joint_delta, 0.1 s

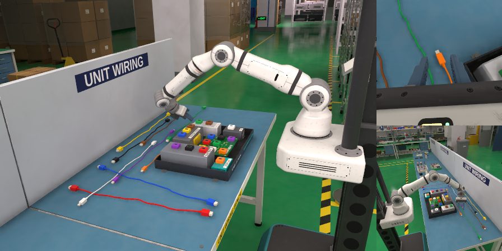R joints -3 62 69 -45 78 -45, 675 -118 57, -26 -71 -65, -94 34 1, 38. Torso joints 495. Base. Camera 25 1320 636, 38 -85 -37, -92 -40 -4

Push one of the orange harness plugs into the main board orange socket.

R512510515489476512497
